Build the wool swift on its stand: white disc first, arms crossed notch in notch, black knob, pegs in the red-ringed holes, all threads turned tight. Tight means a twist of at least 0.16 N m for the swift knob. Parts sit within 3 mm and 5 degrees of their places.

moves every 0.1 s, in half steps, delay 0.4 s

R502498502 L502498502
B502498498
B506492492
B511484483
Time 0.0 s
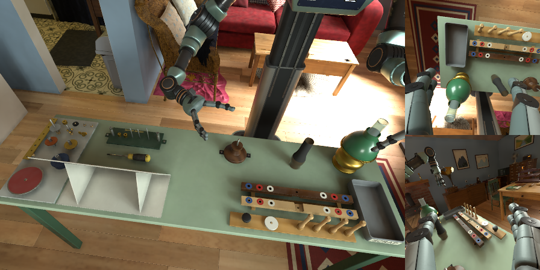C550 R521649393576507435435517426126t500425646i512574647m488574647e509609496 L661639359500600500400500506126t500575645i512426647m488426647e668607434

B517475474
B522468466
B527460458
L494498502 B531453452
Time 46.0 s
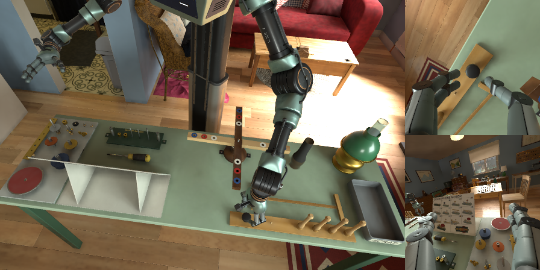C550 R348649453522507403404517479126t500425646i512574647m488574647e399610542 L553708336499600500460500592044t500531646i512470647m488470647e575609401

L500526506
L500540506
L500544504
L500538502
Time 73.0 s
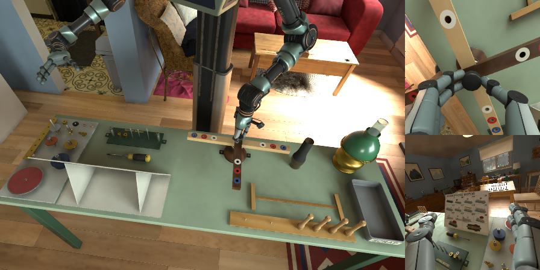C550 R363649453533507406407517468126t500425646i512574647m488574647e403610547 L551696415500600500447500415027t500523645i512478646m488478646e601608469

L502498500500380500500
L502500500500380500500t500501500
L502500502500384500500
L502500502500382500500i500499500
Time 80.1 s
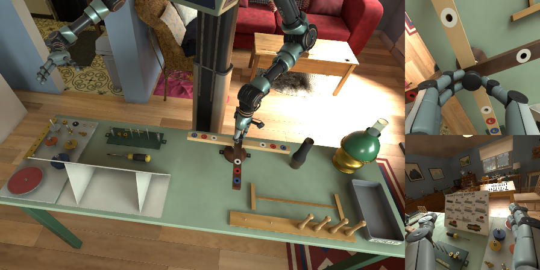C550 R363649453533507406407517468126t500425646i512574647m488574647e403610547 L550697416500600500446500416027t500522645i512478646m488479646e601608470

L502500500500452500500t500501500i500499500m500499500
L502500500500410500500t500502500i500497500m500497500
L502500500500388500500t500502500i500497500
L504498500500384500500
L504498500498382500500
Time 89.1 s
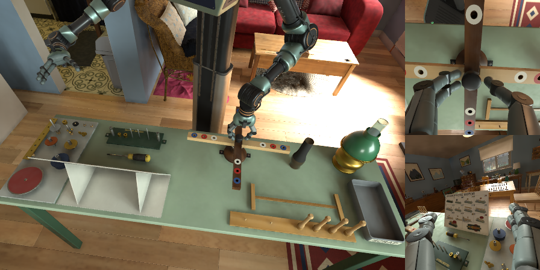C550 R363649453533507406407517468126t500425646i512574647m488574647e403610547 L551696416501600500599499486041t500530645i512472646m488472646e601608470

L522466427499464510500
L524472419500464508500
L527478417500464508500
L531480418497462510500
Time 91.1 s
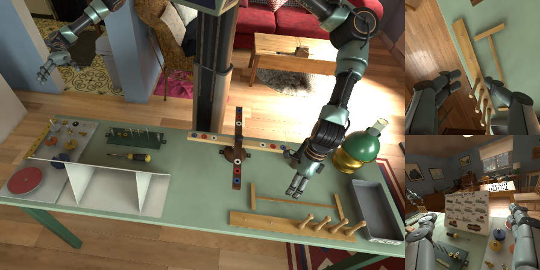C550 R363649452533507406407517468126t500425646i512574647m488574647e403610547 L589680345486596476547528584041t500530645i512472646m488472646e615578422

L535520476492470502500
L521520487494478500500
L508516496496488500500
L502512500
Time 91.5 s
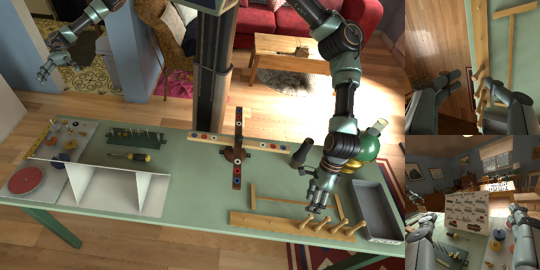C550 R363649452533507406407517468126t500425646i512574647m488574647e403610547 L601683334491594468524534591041t500530645i512472646m488472646e611587422

hold
hold
hold
L502500502t500495500i500505500m500505500
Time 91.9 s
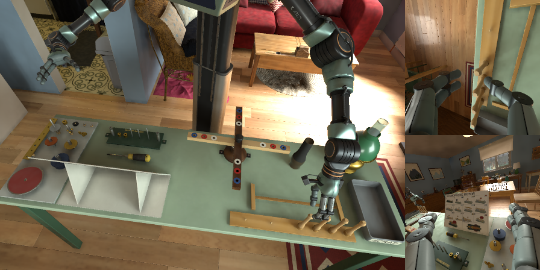C550 R363649452533507406407517468126t500425646i512574647m488574647e403610547 L605688331496593463511537592041t500530645i512472646m488472646e606593421

L502506504
L500516504
L500524504t500497500
L500530504t500490497i500507498m500508498
L500532502t500497500i500502500m500502500
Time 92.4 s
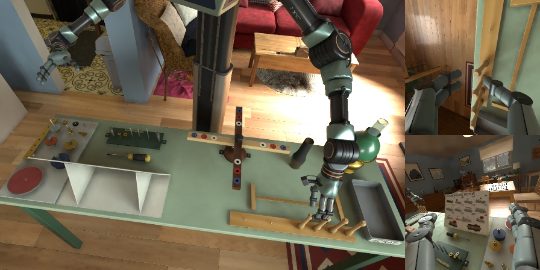C550 R363649452533507406407517468126t500425646i512574647m488574647e403610547 L605689331496593463511537592037t500527645i512474646m488474646e606594421

L500528502t500492498i500506499m500506499
L500520502t500504501i500498501m500497501
L502510502t500505501
L500504502
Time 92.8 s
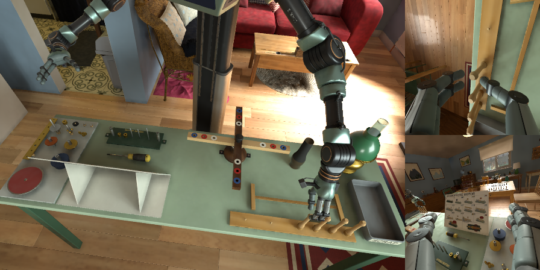C550 R363649452533507406407517468126t500425646i512574647m488574647e403610547 L605694332496593463511537592023t500520644i512479646m488479646e602598421

hold
hold
Lt500497500i500504500m500504500
Lt500496500
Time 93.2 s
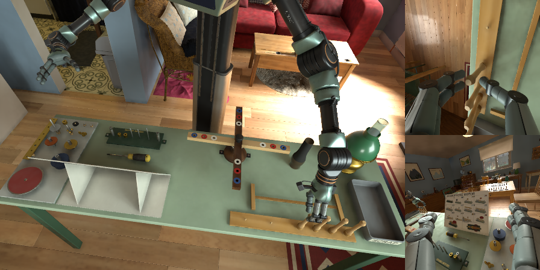C550 R363649452533507406407517468126t500425646i512574647m488574647e403610547 L605698331496593463511537592026t500522645i512479646m488478646e598601420

Lt500496500i500504500m500505500
Lt500496500i500504500m500505500
Lt500496500i500504500m500504500
Lt500496500i500504500m500505500
Lt500496500i500504500m500505500
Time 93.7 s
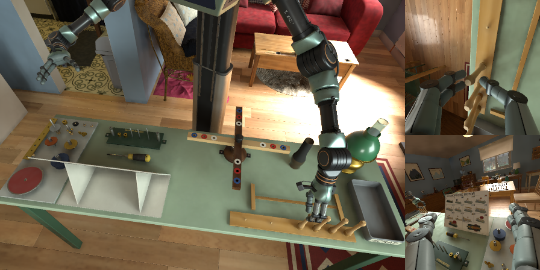C550 R363649452533507406407517468126t500425646i512574647m488574647e403610547 L605698331496593463511537592023t500521645i512481646m488481646e598601420

Lt500496500i500504500m500505500
Lt500501500i500500501m500501500
Lt500497499i500502499m500503499
Lt500492496i500506497m500505497
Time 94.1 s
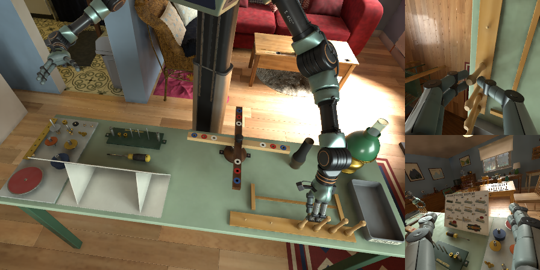C550 R363649452533507406407517468126t500425646i512574647m488574647e403610547 L605698331496593463511537592013t500516645i512486646m488486646e598601420

Lt500489496i500508497m500507497
L500496502i500506497
L500486502i500507498m500507498
L500472502
L492456508500506500500m500508497
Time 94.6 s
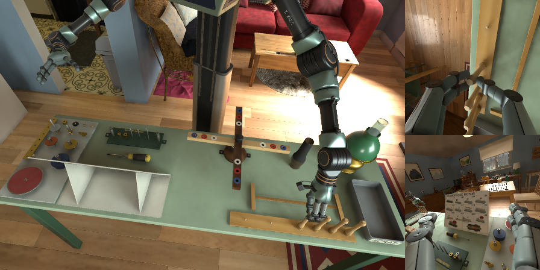C550 R363649452533507406407517468126t500425646i512574647m488574647e403610547 L605698331496593463511537592009t500514645i512488646m488488646e598601420

L479444515500514500500
L450444531500522500500
L423452546500526500500
L409462557500526500500
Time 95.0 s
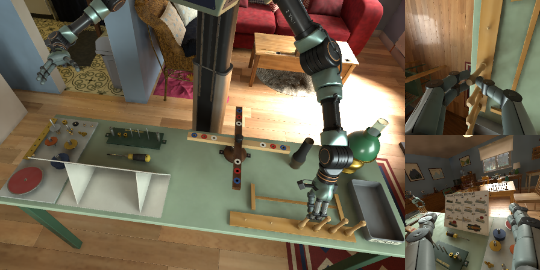C550 R363649452533507406407517468126t500425646i512574647m488574647e403610547 L605695331496593463511537592009t500514645i512488646m488488646e600600420

L405464561500526500500
L408470563500524502500
L410472565500524502500
L410474569502524502500
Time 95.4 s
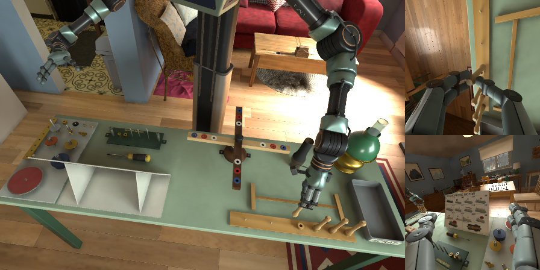C550 R363649452533507406407517468126t500425646i512574647m488574647e403610547 L593685338491593464525537589008t500514645i512488646m488488646e611589424

L412474571502522500500
L416474573502522500500
L418476576500522500500
L420478578500522502500
